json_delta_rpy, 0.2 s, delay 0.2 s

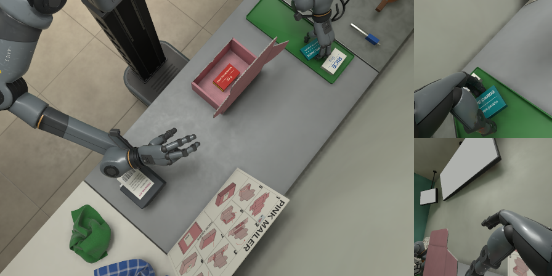R 507 -262 264, 24 91 -33, 68 8 73, 96, tips 17 -13 122, 29 102 125, 6 107 125, -13 40 67. L 638 376 20, 1 0 -100, -97 26 -1, 67, tips 16 -4 124, 27 -86 125, 6 -88 124, -13 -40 66. Base. Camera 626 -299 1011, -8 11 -99, 76 64 1

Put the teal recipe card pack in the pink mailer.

{"left": {"grip": 0.56, "thumb": {"thumb_x": -0.1, "thumb_y": -0.9, "thumb_z": 0.0}, "index": {"index_x": -0.3, "index_y": 2.8, "index_z": 0.0}, "middle": {"middle_x": 0.0, "middle_y": 2.8, "middle_z": 0.0}}}
